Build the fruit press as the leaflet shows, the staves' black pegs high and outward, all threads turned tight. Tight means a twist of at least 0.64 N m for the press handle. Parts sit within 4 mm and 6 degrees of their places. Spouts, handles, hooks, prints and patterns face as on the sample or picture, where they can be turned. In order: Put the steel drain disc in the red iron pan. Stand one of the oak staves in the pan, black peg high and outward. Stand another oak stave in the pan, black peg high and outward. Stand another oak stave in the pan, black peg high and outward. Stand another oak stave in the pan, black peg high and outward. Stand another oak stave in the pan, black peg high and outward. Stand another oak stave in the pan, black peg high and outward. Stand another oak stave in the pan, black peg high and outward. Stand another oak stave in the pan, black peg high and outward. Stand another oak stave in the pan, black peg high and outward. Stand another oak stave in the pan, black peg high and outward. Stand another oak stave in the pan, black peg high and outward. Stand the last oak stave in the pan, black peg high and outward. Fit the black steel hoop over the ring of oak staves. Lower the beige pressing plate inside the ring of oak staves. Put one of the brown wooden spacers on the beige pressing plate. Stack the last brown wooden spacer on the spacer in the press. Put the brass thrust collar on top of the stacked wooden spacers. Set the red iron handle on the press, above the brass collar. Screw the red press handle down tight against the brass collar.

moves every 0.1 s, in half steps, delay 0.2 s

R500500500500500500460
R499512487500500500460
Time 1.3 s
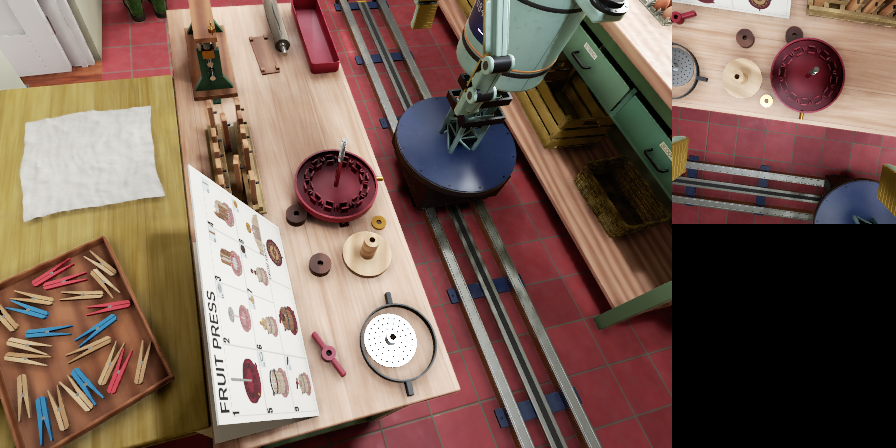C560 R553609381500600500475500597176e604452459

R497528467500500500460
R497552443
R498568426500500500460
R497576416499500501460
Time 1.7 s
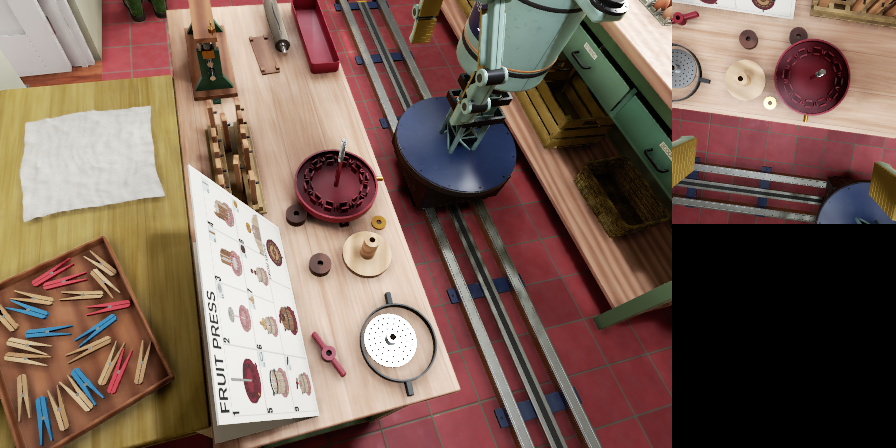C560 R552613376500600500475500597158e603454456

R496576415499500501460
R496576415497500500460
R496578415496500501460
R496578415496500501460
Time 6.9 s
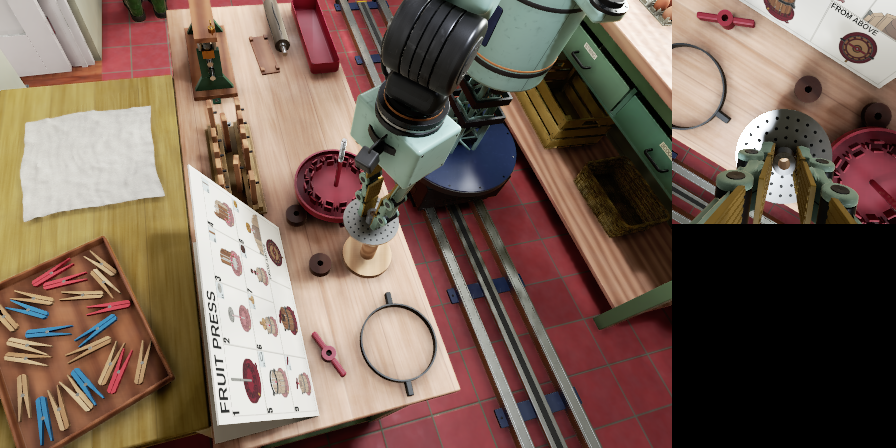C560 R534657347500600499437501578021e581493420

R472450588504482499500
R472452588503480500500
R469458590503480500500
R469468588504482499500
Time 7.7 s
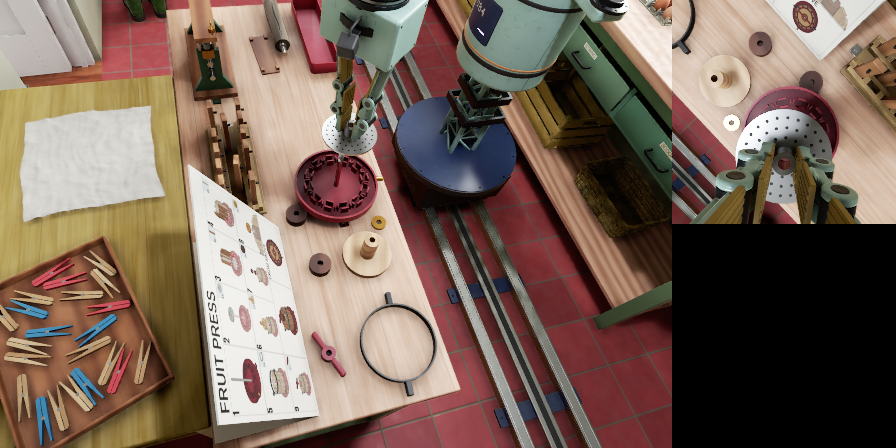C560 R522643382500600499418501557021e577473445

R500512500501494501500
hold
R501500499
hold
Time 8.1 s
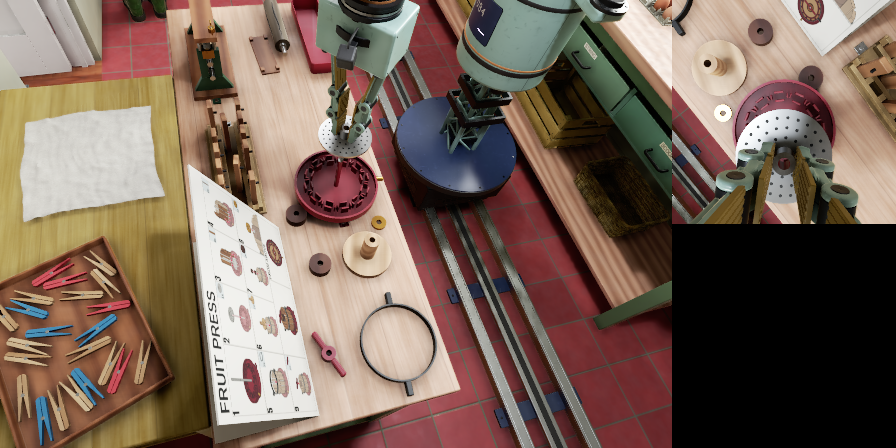C560 R522648384500600500414500551021e574476444

hold
R499500501
R499502501
R500506500
R500508500
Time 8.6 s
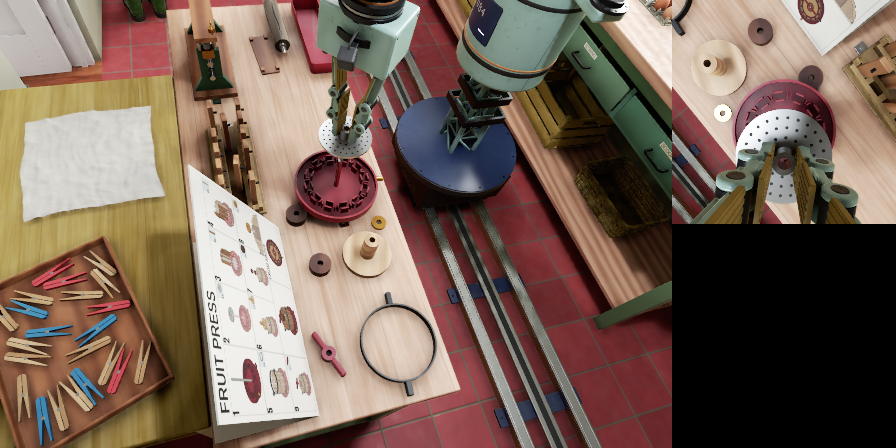C560 R522648384500600500414500552021e574476444

R500510500
R500508500
R500508500
R500508500
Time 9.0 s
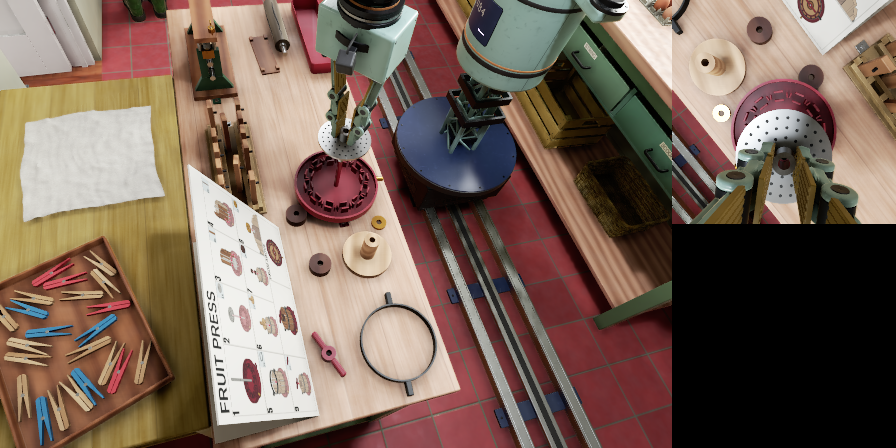C560 R521650384500600500414500552021e573477443

R500508500
hold
hold
hold
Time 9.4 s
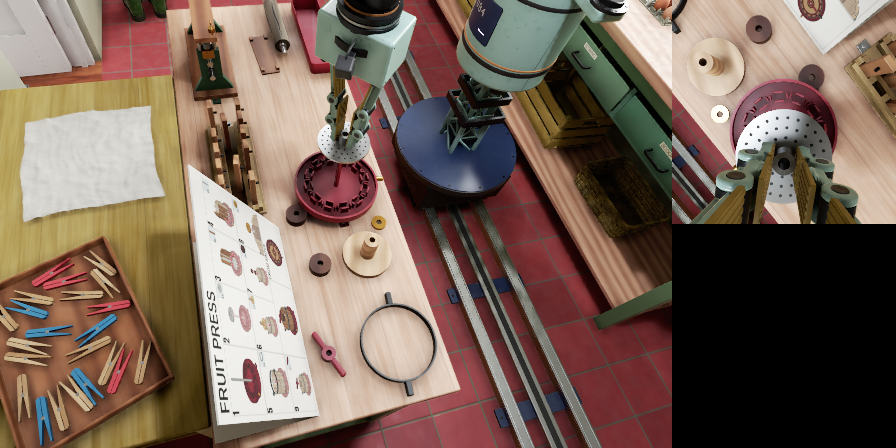C560 R521652384500600500414500552021e573478442

R500522500
R500548500
R500576500
R501586501
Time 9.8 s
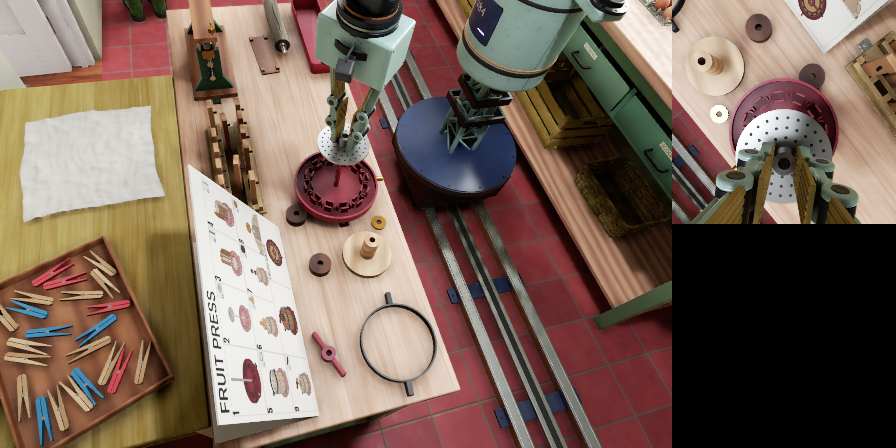C560 R522655384500600500414500552021e572479441

R500594500
R500594500
R500580500
R501564501
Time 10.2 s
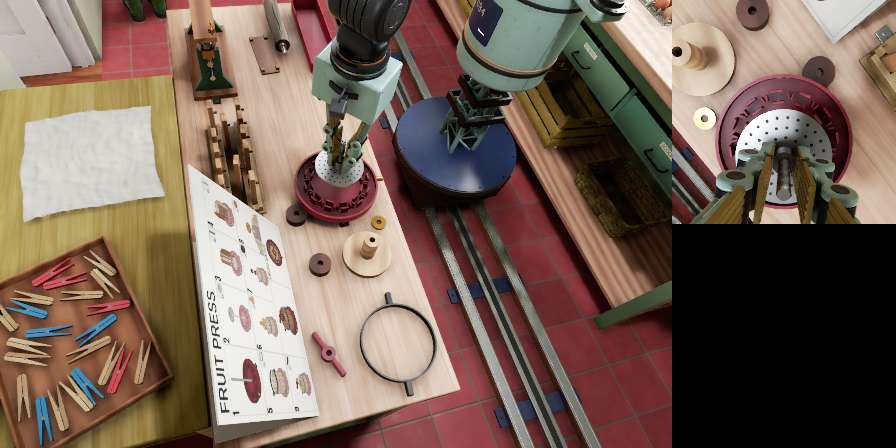C560 R521673384500600501414500552021e566490434

R501544501
R501528501
R500514500
R500506500
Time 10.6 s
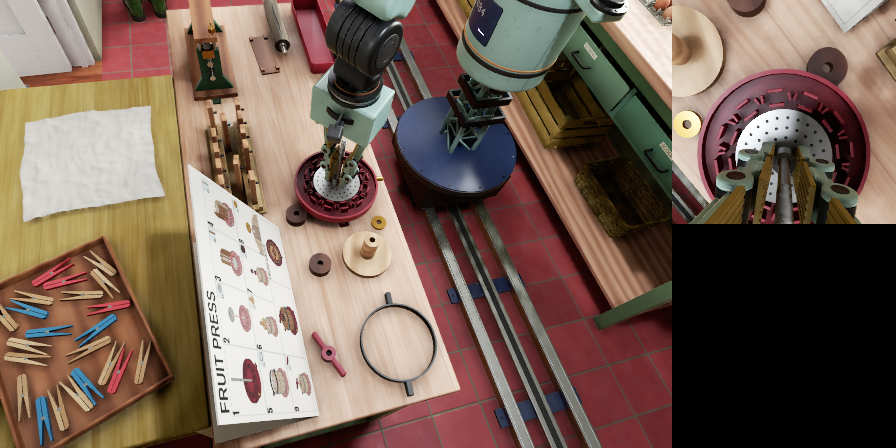C560 R521686384500600500414500552021e561499429

hold
R500500500
hold
hold
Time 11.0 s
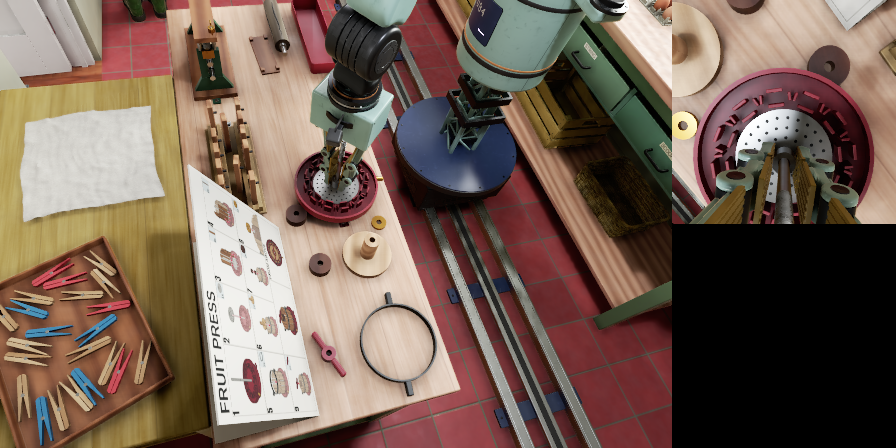C560 R522688384500600500414500552021e561501428

R500500500500500500522
hold
hold
hold
hold
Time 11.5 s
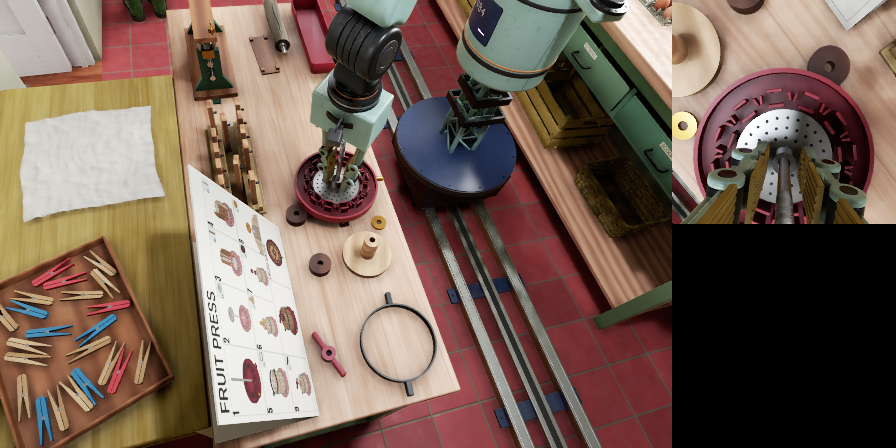C560 R521688384500600500414500552039e561501428

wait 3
R500472500500498500500
R500442500500494500483
R500410500500486500500
R500400500500478500500
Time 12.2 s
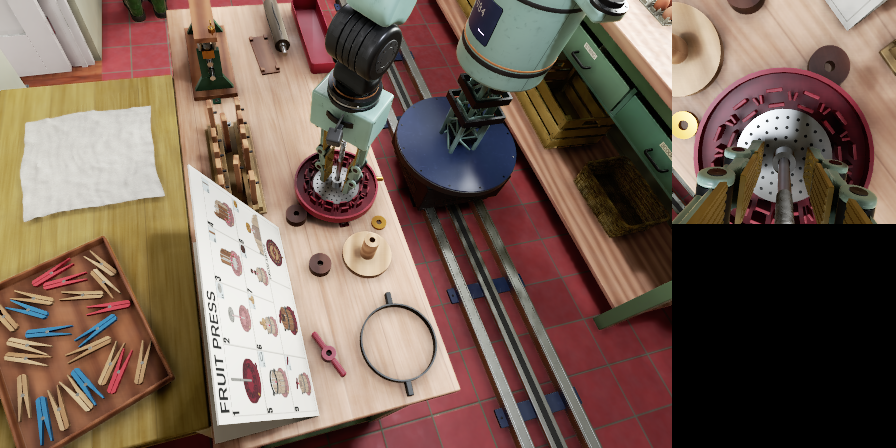C560 R521687384500600500414500551043e561500429

R500392500501476499500
R500390500501476499500
R493392498501476499500
R485396495501476499500
